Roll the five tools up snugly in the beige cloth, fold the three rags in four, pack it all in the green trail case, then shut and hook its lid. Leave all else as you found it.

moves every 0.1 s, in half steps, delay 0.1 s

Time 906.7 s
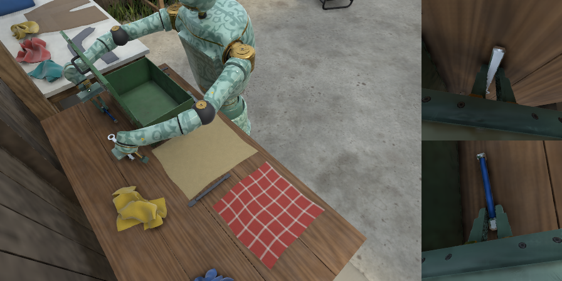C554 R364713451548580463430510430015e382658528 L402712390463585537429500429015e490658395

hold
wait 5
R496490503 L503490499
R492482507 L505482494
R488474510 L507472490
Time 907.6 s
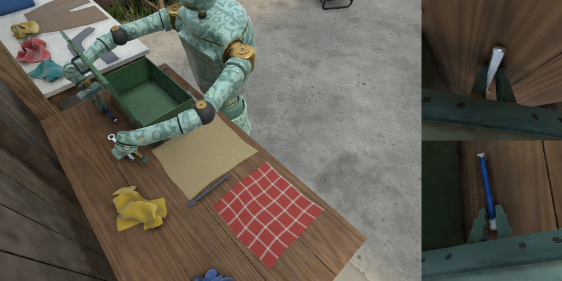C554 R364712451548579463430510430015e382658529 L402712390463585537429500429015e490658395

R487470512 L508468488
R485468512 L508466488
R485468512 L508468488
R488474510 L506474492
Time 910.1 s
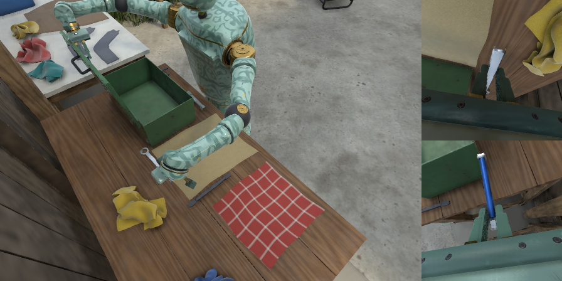C554 R345672503531582452416500446015e380640577 L455687352464585538427499432015e520652384

R587456531507490504500 L582498551502504501500
R599460517509490505500 L577504564503504499500
R606464504509490505500 L580508572504504500500
R599472490509490505500 L582512577504504502500
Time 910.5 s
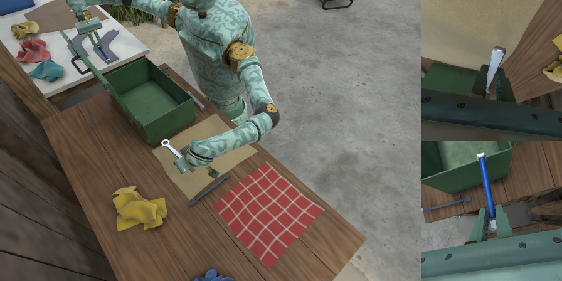C554 R364664509530586458419499441015e385638590 L473688363465585539425499434015e546654385

R588482477507490504500 L584514578502504501500
R579486464e495486484 L580520576503504499500
R574490452e493486474 L575524574504504500500
R572494442e487484464 L568528566
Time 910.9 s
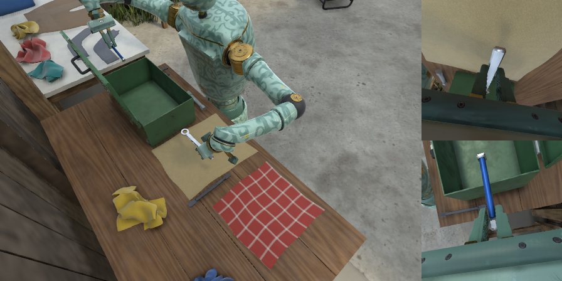C554 R382660504529588463422500437015e386636590 L490692379465585540424499436015e569651393

R571496435 L560534555502504501500
R567494433500500500500 L546544541
R564496436 L536552532
R553498444 L524552519
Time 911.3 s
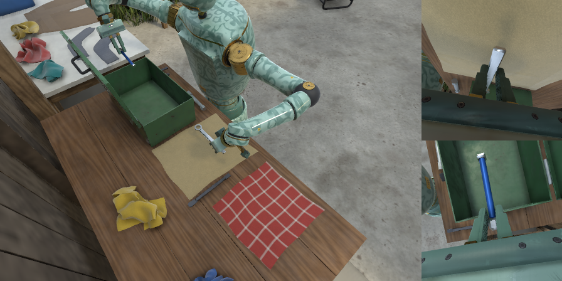C554 R396659490529589464422500437015e383633581 L501701389466585541422499437015e582645402

R538498456 L516546513
R522498475 L507526508
hold
hold
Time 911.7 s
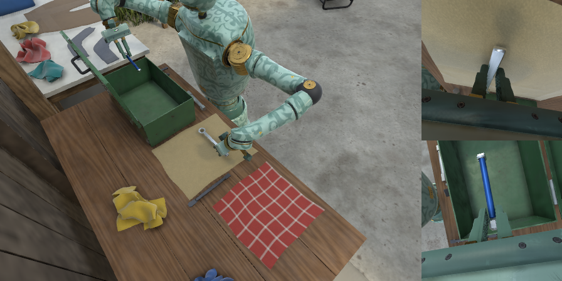C554 R403659483529589464422500437015e381631573 L504709391466584541422499437015e584645404

hold
hold
L502500501
L502502501
R502500501 L502506501
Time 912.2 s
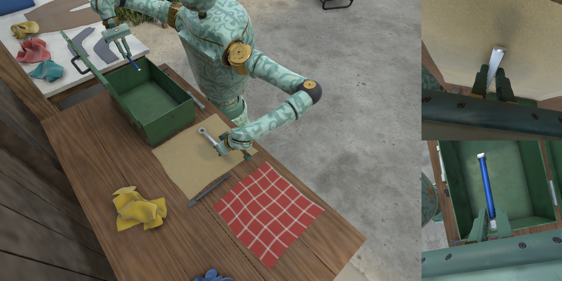C554 R403659483529588464422500437015e381631572 L504709391466585541422499437015e584644404

L502506501501500498500
L501506503
L501506503
L502508501
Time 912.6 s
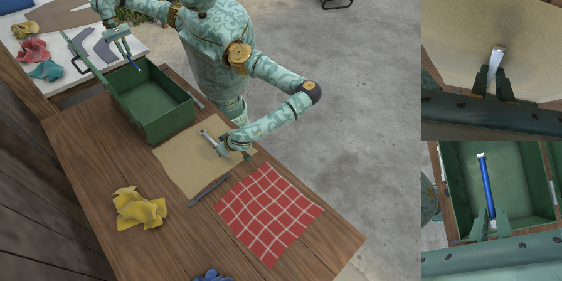C554 R403659483529588464422500437015e381631572 L504711392467585541422500437015e584645404

L504506502
L502504501
L502502501
hold
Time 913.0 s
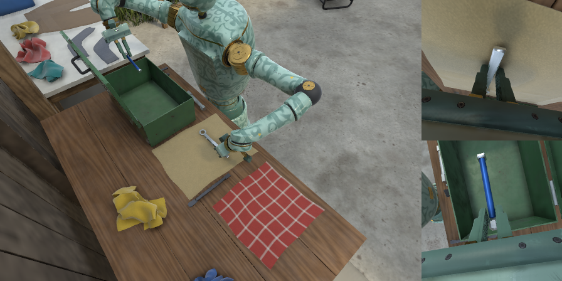C554 R403659483529588464422500437015e381631572 L505712392467585541422500437015e583645404

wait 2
L499500502
L499502502
L502504501
L502498501
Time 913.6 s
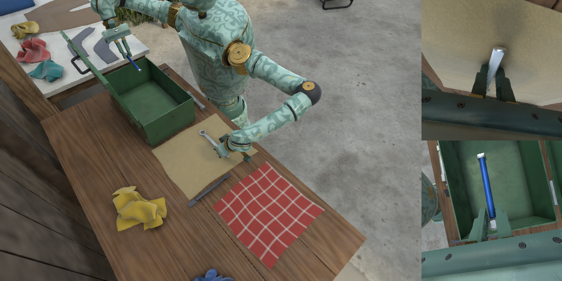C554 R403659483529588464422500437015e381631572 L505713392467585541422500437015e583645404

hold
hold
hold
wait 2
L502496501500500500515
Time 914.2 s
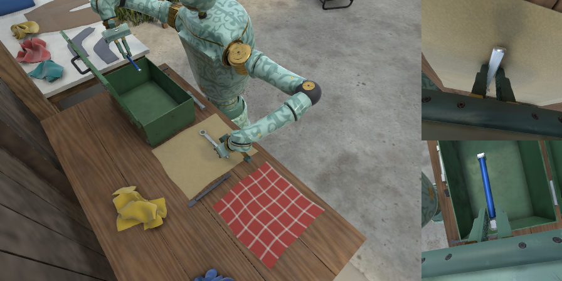C554 R403659483529588464422500437015e381631572 L505713392467585541422500437015e583645404

hold
hold
hold
hold
L504468493495506502500
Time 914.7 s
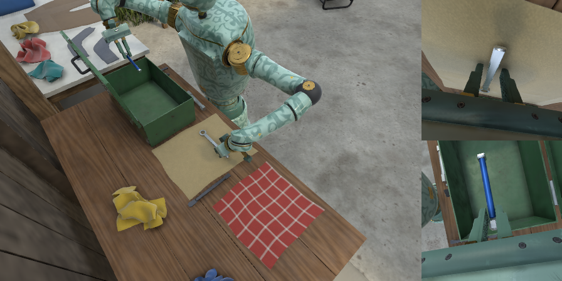C554 R403659483529588464422500437015e381631572 L505712392467585541422500437030e584645404

L508440484490514502500
L510442476487522503500
L508460471485528503500
L506476465485532503500
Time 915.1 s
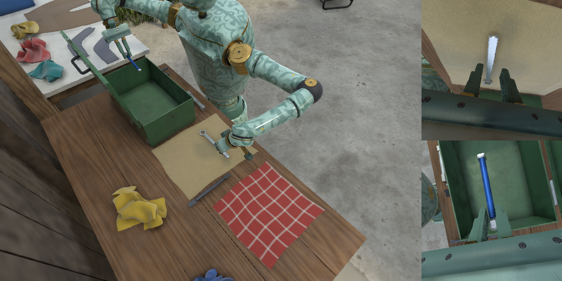C554 R403659483529588464422500437015e381631572 L506702388470587538415494447030e584644405

L506482462484534501500
L501486458484534501500
L498488456483534503500
L494490454481534502500
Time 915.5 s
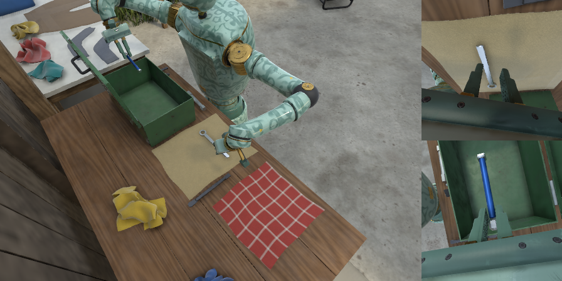C554 R403659483529588464422500437015e381631572 L507699379478591534405488470030e581646401

L492490453481534502500
L492492453483534503500
L490494454483534503500
L487496455481534502500
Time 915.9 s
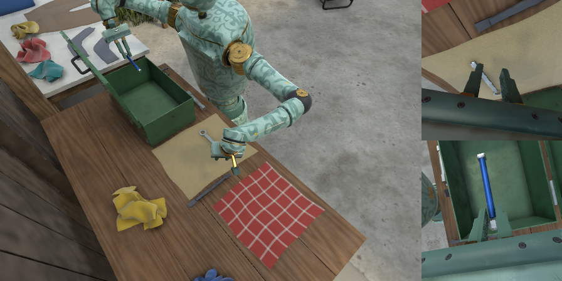C554 R403659483529588464422500437015e381631572 L505697369484595527401484497030e575649397

L487496455482534500500
L488496458482534500500
L486498461483534503500
L486500466484534501500
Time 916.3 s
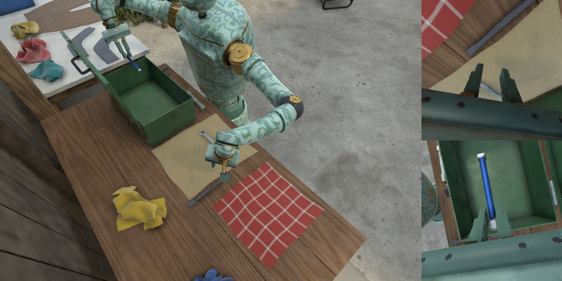C554 R403659483529588464422500437015e381631572 L502696360488598518404484525030e568652393

L487502469485536499500
L489506470486536497500
L488512471488536496500
L487516473489536495500
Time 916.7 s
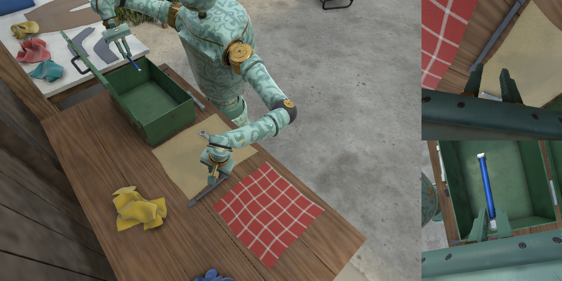C554 R403659483529588464422500437015e381631572 L499697353493599510414489550030e562654390

L487518473489534495500e475508492
L488520476488532496500
L488518480488530496500
L491516487491524495500
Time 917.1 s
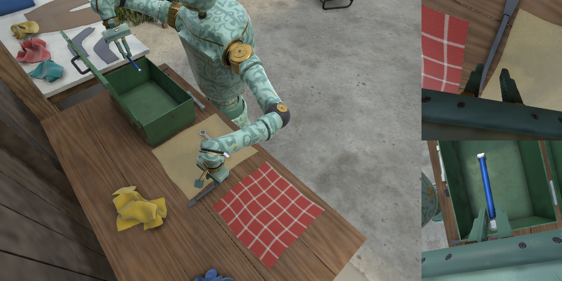C554 R403659483529588464422500437015e381631572 L496702347498600504430496571030e556656388

L492512489495516497500
L496506494496508498500
hold
hold
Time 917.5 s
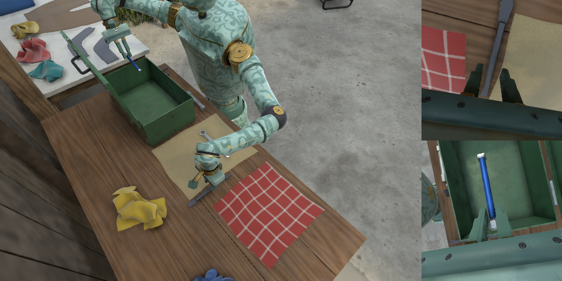C554 R403659483529588464422500437015e381631572 L495704345501600500437500578030e553658387

L502510501499500502495
L502520501
L502524501
L502524501
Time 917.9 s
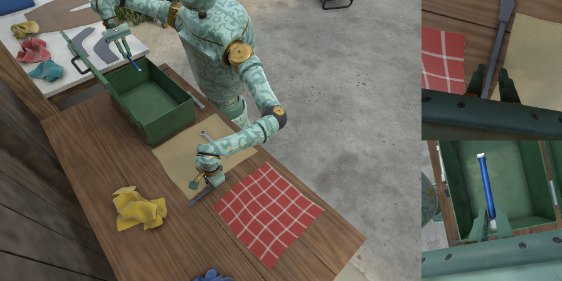C554 R403659483529588464422500437015e381631572 L495707345500600500437500578025e554659387

L502524501
L503522499
L503514499
hold
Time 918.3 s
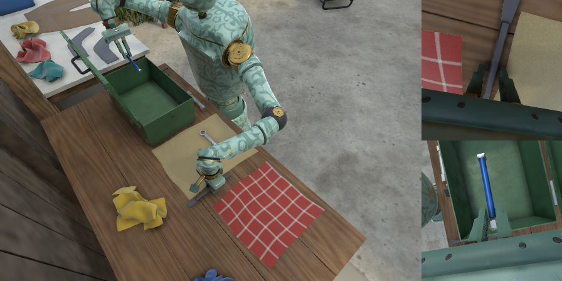C554 R403659483529588464422500437015e381631572 L495712345500600500437500578025e554660388

hold
hold
L501500503
L501504503
L502508501
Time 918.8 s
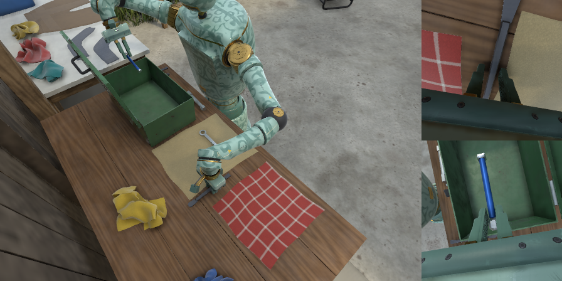C554 R403659483529588464422500437015e381631572 L495713345500600500437500578025e554661388

L500510500
L500510500502500501500
L502508501
L502508501
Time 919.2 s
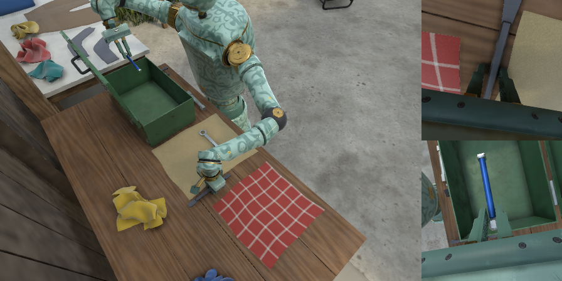C554 R403659483529588464422500437015e381631572 L495714345499600500437499578025e554661388

L502498501
hold
hold
hold
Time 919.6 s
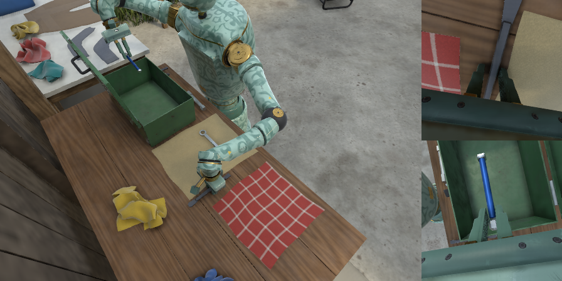C554 R403659483529588464422500437015e381631572 L495714345499600500437499578025e554661388

hold
L500500500
L500498500500500500475
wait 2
L502498501
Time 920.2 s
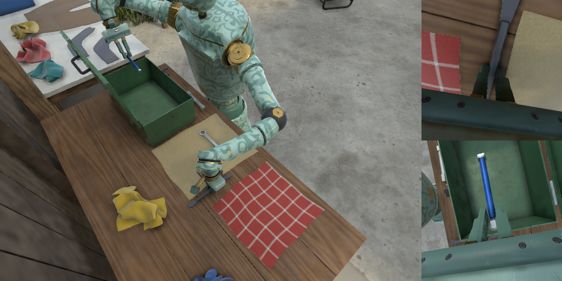C554 R403659483529588464422500437015e381631572 L495714345500600500437499578012e554661388

hold
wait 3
L500474500
L499448502500498500500
L500440504498488499500
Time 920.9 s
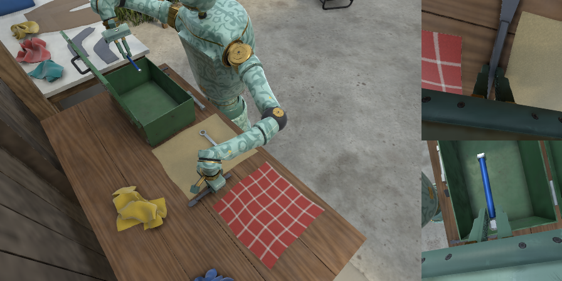C554 R403659483529588464422500437015e381631572 L495711345500600500437499578012e554661388

L499444506498478499500
L495452509500472500500
L492456512500468500500
L488462519500468500500
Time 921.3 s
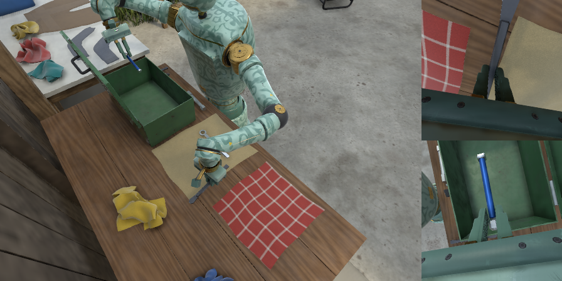C554 R403659483529588464422500437015e381631572 L495700346500600500425500566012e554657387

L486468524500468500500
L486474529500468500500
L482480531500468500500
L485488526500476500500
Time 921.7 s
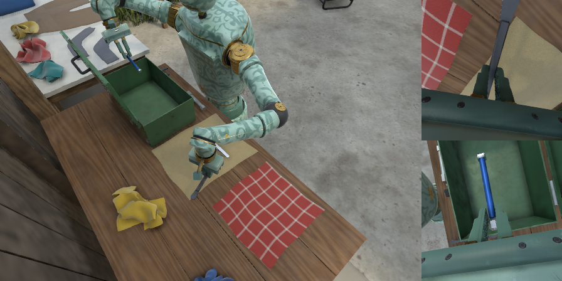C554 R403659483529588464422500437015e381631572 L492694351500600500411500546012e554654387

L489494521500484500500
L494498512500492500500
L498498504500496500500
hold
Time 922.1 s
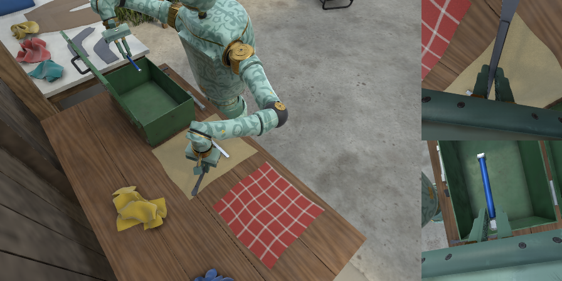C554 R403659483529588464422500437015e381631572 L489693355500600500407500536012e553654387

hold
L502498510500492500500
L503498521500482500500
L506498532499474502500
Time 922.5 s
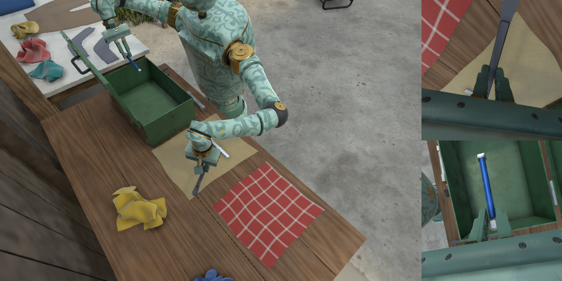C554 R403659483529588464422500437015e381631572 L489693356500600500405501532012e553653387

L507500539499468502500
L509502545500464500500
L509504545502464501500
L510504547502466501500
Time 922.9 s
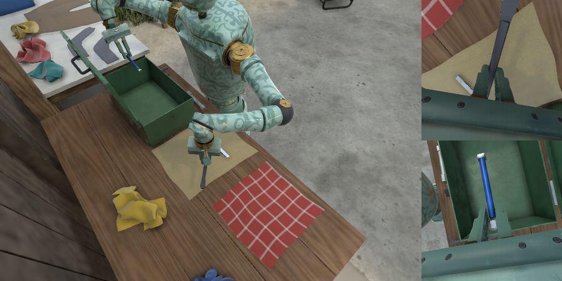C554 R403659483529588464422500437015e381631572 L491693365500600499400500508012e558652388

L510504550500466500500
L511506553500464500500
L513510554502464501500
L515510555502466501500
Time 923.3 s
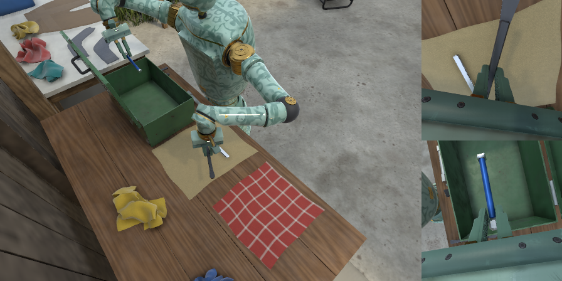C554 R403659483529588464422500437015e381631572 L493695375500600499402499481012e563651390

L514510556500466500500
L514514556500464500500
L516518557500464500500
L516528557503468499500
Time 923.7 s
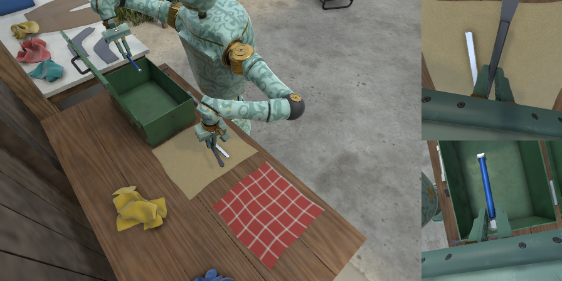C554 R403659483529588464422500437015e381631572 L496698387499600499410499456012e568650393

L516538553502472501500
L514540543500478500500
L511534532500484500500
L506518519500490500500
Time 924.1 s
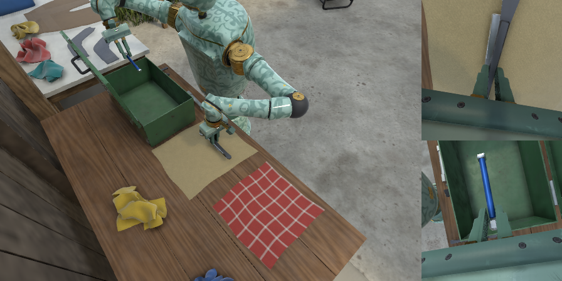C554 R403659483529588464422500437015e381631572 L499707398500600500420500440012e572650395

L503504508
hold
hold
L500500500
L500502500
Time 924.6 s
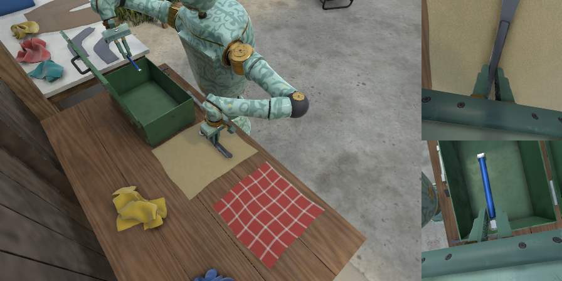C554 R403659483529588464422500437015e381631572 L500708399500600500422500437012e572651395

L500506500500502500500
L500508500
L500510500
L500510500500502500500
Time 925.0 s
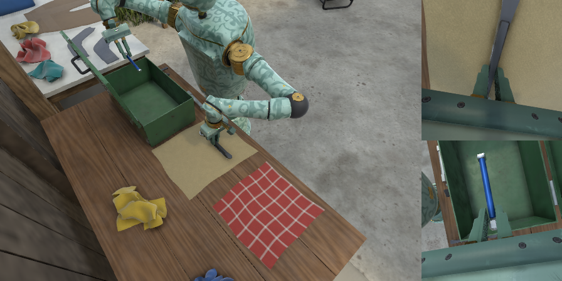C554 R403659483529588464422500437015e381631572 L499710399500600500422500438012e572651395

L502508501
L502508501
L500508500
L502498501
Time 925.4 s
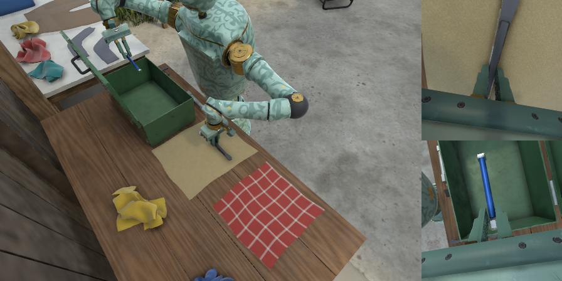C554 R403659483529588464422500437015e381631572 L499712399499600500421500439012e572651395

L502496501
hold
hold
hold
hold
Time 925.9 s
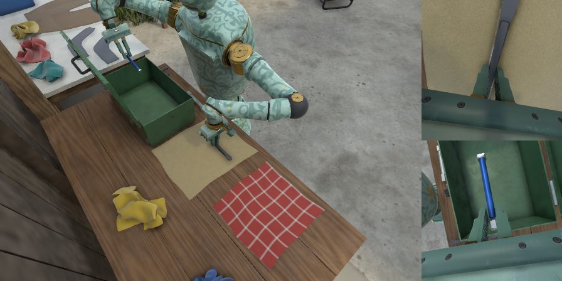C554 R403659483529588464422500437015e381631572 L499712399500600500421500439012e572651395

L500498500500500500516
hold
hold
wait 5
L502472501
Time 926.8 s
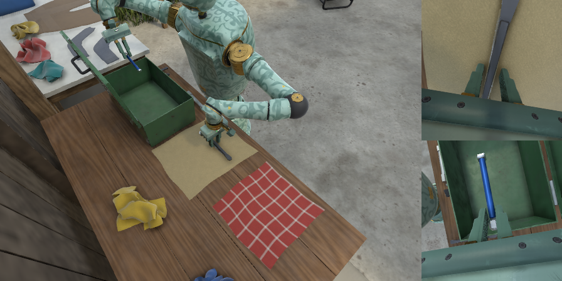C554 R403659483529588464422500437015e381631572 L499712399500600500421500439028e572651395

L500446500
L499438502500508500500
L497446501501520498500
L496454500501530498500
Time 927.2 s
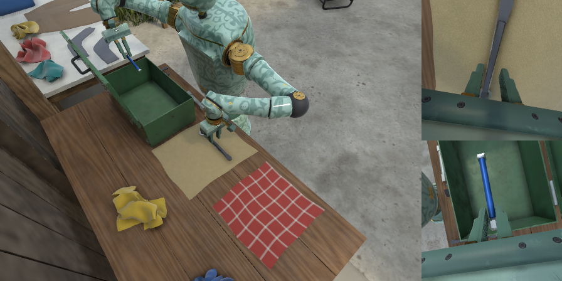C554 R403659483529588464422500437015e381631572 L499703399499600500420500440028e572650395

L491460500500536500500
L488464501500540500500e483492489
L483468503502540501500e478490486
L479470503502538501500
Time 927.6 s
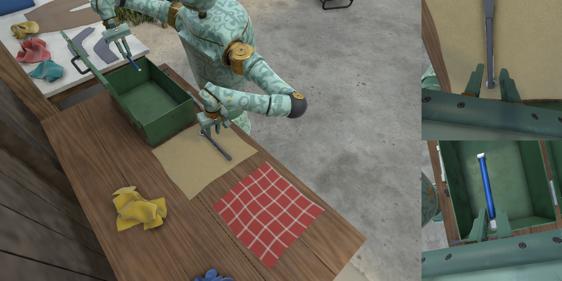C554 R403659483529588464422500437015e381631572 L498694399500600500407500463028e570649394

L477474502501538498500
L474478503501538498500
L469482504500540500500
L464484504500540500500
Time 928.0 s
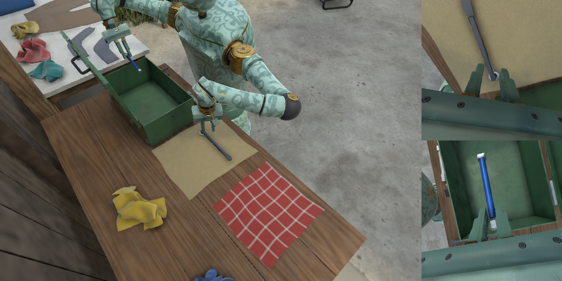C554 R403659483529588464422500437015e381631572 L493688399501600500400501491028e563648390

L461486502500538500500
L460490504500536500500
L462494503500534500500
L467496503499528502500
